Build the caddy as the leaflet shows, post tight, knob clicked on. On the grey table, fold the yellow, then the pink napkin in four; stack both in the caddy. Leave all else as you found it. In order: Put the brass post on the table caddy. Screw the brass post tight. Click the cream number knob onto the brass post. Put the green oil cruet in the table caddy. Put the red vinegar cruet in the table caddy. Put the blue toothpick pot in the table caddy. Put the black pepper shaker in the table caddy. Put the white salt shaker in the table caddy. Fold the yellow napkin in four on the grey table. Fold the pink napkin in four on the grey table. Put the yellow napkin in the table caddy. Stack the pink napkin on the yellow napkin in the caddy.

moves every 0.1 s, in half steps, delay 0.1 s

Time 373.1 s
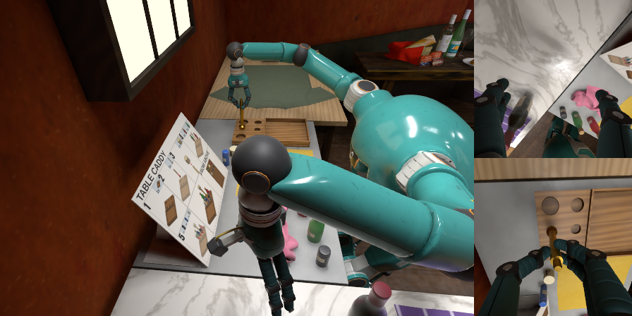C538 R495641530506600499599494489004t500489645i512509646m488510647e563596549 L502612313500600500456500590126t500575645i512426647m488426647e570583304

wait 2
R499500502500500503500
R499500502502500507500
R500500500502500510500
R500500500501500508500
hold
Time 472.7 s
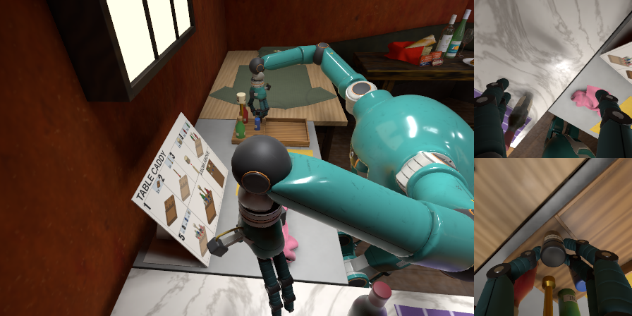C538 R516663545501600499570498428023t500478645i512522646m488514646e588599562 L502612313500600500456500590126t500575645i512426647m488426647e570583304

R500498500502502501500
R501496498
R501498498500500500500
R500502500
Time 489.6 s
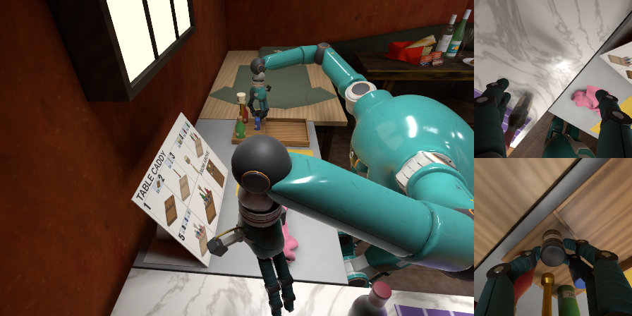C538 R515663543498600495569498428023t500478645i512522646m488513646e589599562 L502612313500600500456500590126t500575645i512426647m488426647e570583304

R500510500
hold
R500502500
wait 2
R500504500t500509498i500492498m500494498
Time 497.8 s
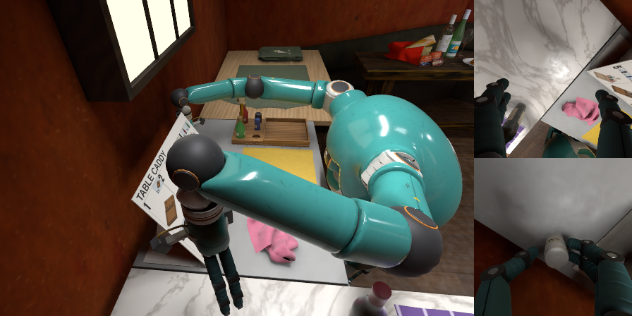C538 R441667482500600500556500417042t500469645i512529646m488529646e510613510 L482612315500600500455500589126t500575645i512426647m488426647e550583306

Rt500504500i500496500m500496500
hold
Rt500504500i500496500m500495500
Rt500504500i500496500m500496500
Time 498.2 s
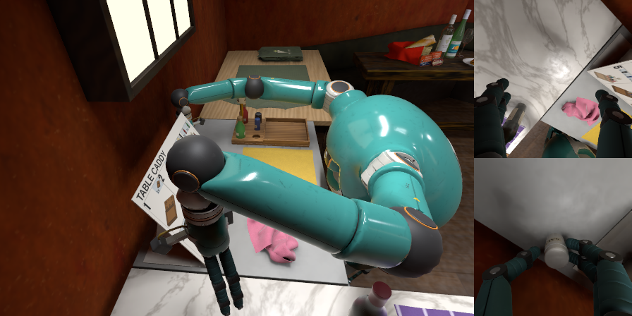C538 R441667482500600500556500417036t500473645i512526646m488526646e510613510 L482612314500600500455500589126t500575645i512426647m488426647e550583306

Rt500504500i500496500m500496500
Rt500504500i500496500m500495500
Rt500504500i500496500
Rt500500501i500500501m500499500
Rt500505499i500497499m500497499
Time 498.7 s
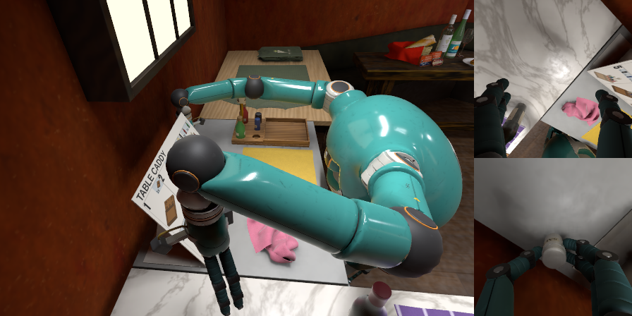C538 R441667482500600500556500417029t500476646i512523647m488522647e510613510 L482612314500600500455500589126t500575645i512426647m488426647e550583306

Rt500510497i500493498m500493498
Rt500513495i500490497m500490497
hold
Rt500512496i500489497m500489497
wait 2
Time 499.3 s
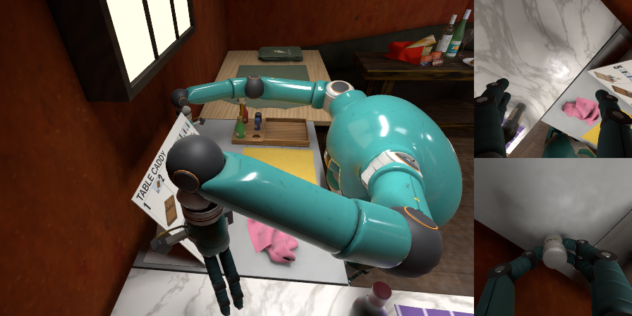C538 R441667482500600500556500417025t500479645i512522647m488521647e510613510 L482612314500600500455500589126t500575645i512426647m488426647e550583306

R502482501
R509462502
R532446512
R560446523
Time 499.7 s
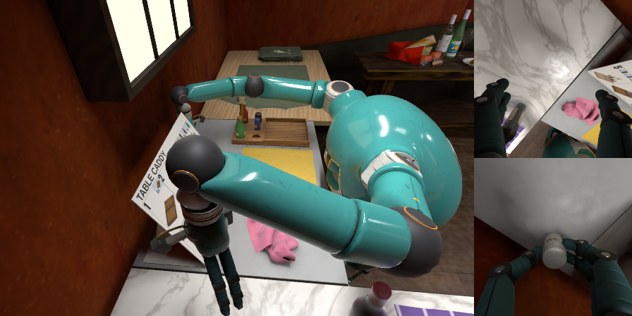C538 R442662482500600500556500417025t500479645i512522647m488521647e511610514 L482612314500600500455500589126t500575645i512426647m488426647e550583306

R581458520
R594474507e544484583
R603488497e544484575
R607496492
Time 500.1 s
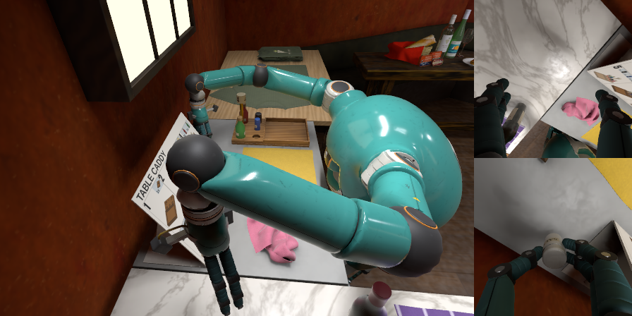C538 R457655485499600500556501417025t500479645i512522646m488521647e518606528 L482612315500600500455500589126t500575645i512426647m488426647e549583306

R607498495498500496500
R606500500
R605500507
R606502515e556488554
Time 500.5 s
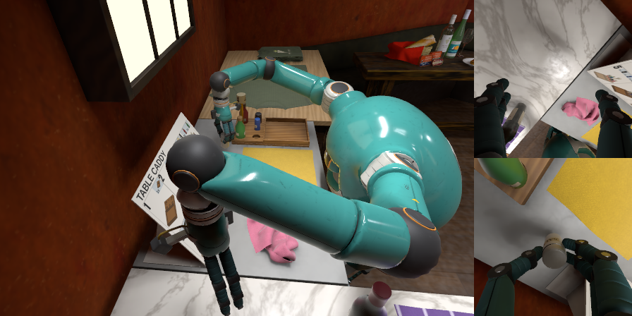C538 R480654484500600499556500417025t500479645i512522646m488521647e528605541 L482612315500600500455500589126t500575645i512426647m488426647e549584306

R601502524e562480551
R595502534
R577506551
R556508567
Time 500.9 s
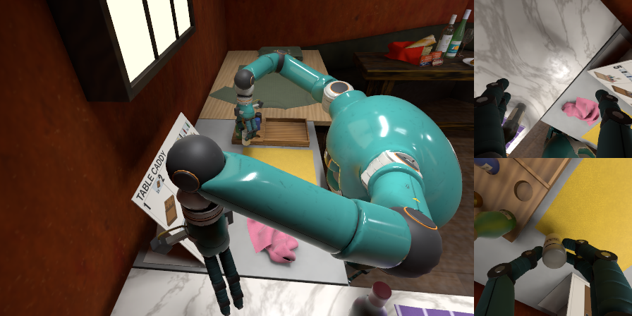C538 R502654489500600499556499417025t500479645i512522646m488521647e541601553 L482612314500600500455500589126t500575645i512426647m488426647e549583306

R534512580
R519514585498500499500
R508512573
R504508554
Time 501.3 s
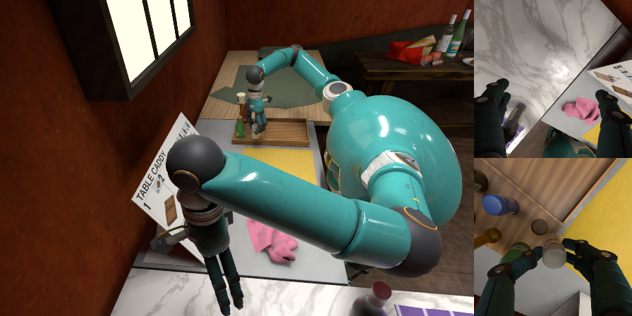C538 R511657505500600498556498417025t500479645i512522646m488521647e560599562 L482612315500600500455500589126t500575645i512426647m488426647e549583306

R501504527
hold
R500500500
hold
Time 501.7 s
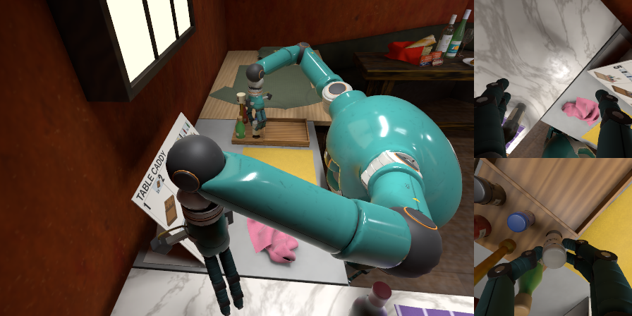C538 R511658512501600498556498417025t500479645i512522646m488521647e566598564 L482612314500600500455500589126t500575645i512426647m488426647e549583306

hold
R500504500
R501508498498500499500
R501512498
R501512498
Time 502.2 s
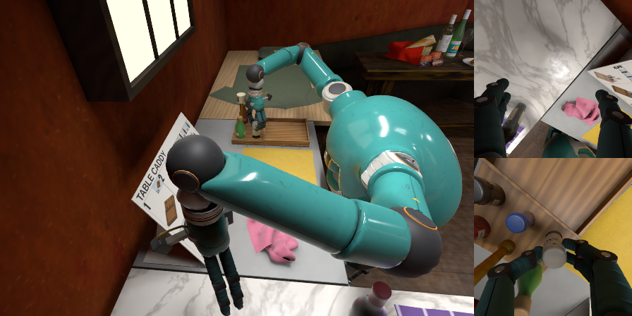C538 R512659512501600498556497417025t500479645i512522646m488521647e566599564 L482612314500600500455500589126t500575645i512426647m488426647e549583306

R501510498
R500510500
R500512500
R500512500
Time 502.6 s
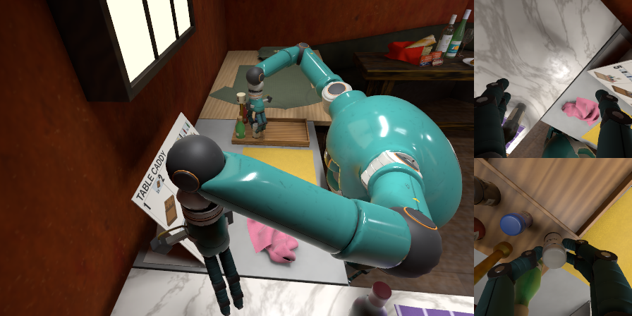C538 R512662512501600498556497417025t500479645i512522646m488521647e566599564 L482612314500600500455500589126t500575645i512426647m488426647e549583306

R500508500
hold
hold
hold
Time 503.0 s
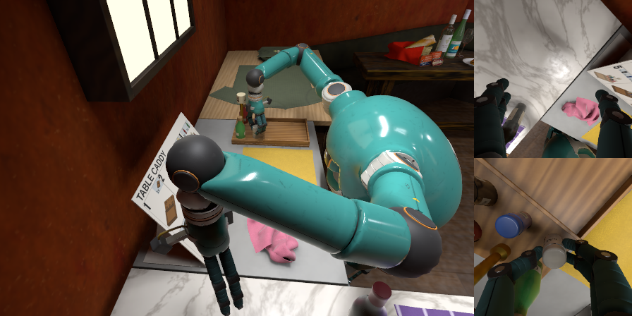C538 R512663512501600498556497417025t500479645i512522646m488521647e566599564 L482612314500600500455500589126t500575645i512426647m488426647e549583306

R500506500t500506498i500495498m500495498 L503506518500496500500t500492500i500509500m500509500
R500510500t500499500i500499500m500499500 L504514541500490500500t500488500i500512500m500512500
R500508500t500499500i500502500m500502500 L507520565500482500500t500489500i500511500m500511500
Rt500498500i500503500m500503500 L510526583500478500500t500491500i500511500m500511500
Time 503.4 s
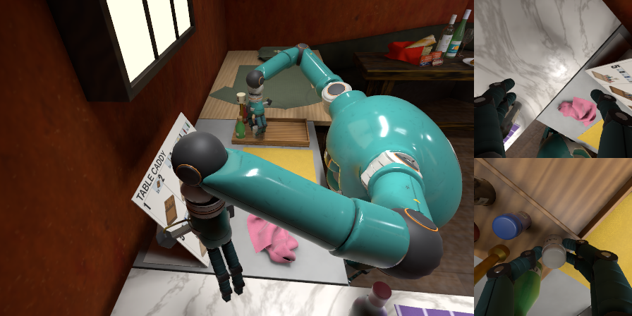C538 R512665512501600498556497417028t500477646i512522647m488521647e566600564 L483614320500600500450500587112t500566646i512436647m488436647e550584305

Rt500497500i500504500m500504500 L512530596501476498500t500493500i500511500m500511500
Rt500494500i500506500m500507500 L513532601501474498500t500494500i500511500m500511500
L513532601500472500500t500494500i500511500m500511500e483486517
Rt500496500 L511532600500472500500t500494500i500511500m500511500
